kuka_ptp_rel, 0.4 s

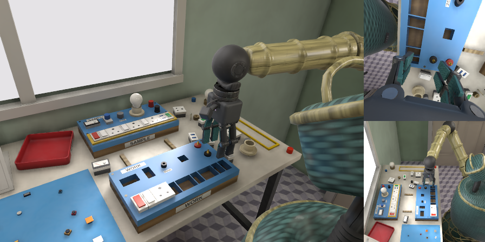R joints 141 29 85 121 -42 -86 -11, 413 35 98, 1 0 -100, 99 16 1, 61. Torso joints 222. Camera -81 334 509, 80 -30 -52, -32 -94 5

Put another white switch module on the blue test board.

PTP_REL {A1 -1.46, A2 6.83, A3 -2.54, A4 2.68, A5 -3.11, A6 -1.76, A7 -2.40}
